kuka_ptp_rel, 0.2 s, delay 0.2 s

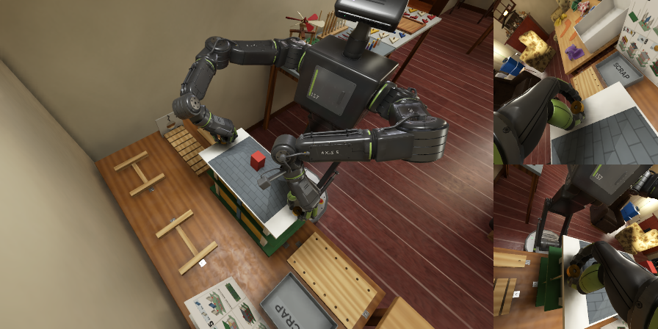R joints 100 32 -101 68 133 -103 -111, 476 -186 299, 0 -2 -100, -85 53 -1, 22, tips 15 29 124, 24 66 126, 6 65 125, -10 40 64, -21 40 58. L joints 116 19 -122 87 97 -101 148, 510 187 299, 0 0 -100, -1 -100 0, 22, tips 16 -29 124, 24 -66 125, 6 -66 125, -10 -40 64, -21 -39 58. Torso joints 458. Base. Camera 833 249 939, -43 -38 -82, -69 72 4

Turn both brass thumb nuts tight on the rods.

R: PTP_REL {A1 3.55, A2 7.58, A3 -3.31, A4 10.59, A5 -1.97, A6 15.73, A7 19.91}
R: GRIP(6.3)
R: SET_ring({ring_x 0.1, ring_y -0.1, ring_z -1.5})
R: SET_little({little_x -0.5, little_y 0.3, little_z -1.6})
L: PTP_REL {A1 2.80, A2 7.00, A3 -1.24, A4 8.69, A5 -9.19, A6 10.77, A7 -16.71}
L: GRIP(6.4)
SET_torso({t1 -2.9})
